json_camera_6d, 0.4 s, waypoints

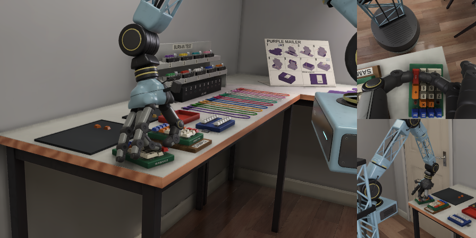R -40 73 999, 21 98 -5, -70 12 -70, 10, tips 0 -19 158, 30 111 168, 0 15 160, -30 109 168. Camera 340, 4 -97 -24
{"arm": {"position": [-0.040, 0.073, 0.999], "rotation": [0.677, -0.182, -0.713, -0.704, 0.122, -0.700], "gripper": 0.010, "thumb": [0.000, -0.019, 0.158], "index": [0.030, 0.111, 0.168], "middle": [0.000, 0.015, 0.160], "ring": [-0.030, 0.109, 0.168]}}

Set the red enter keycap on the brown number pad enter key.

{"arm": {"position": [-0.039, 0.074, 0.998], "rotation": [0.677, -0.182, -0.713, -0.704, 0.122, -0.700], "gripper": 0.000, "thumb": [0.000, -0.016, 0.157], "index": [0.030, 0.111, 0.167], "middle": [0.000, 0.011, 0.159], "ring": [-0.030, 0.109, 0.168]}}
